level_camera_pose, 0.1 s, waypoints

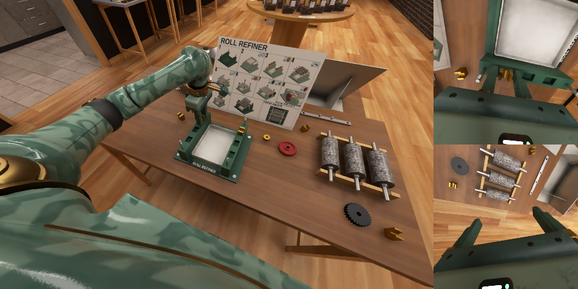R 522 173 180, 13 94 31, -18 -28 94, 110. L -60 409 416, 0 100 0, -40 0 -92, 34. Base. Camera 1319, 0 82 58, 100 0 0
R631543295513594531482472594110 L485602354500600500460500408034 B500500500

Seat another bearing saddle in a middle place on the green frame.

R630543295513594531481472594110 L485601354501600500460501408034 B500501500
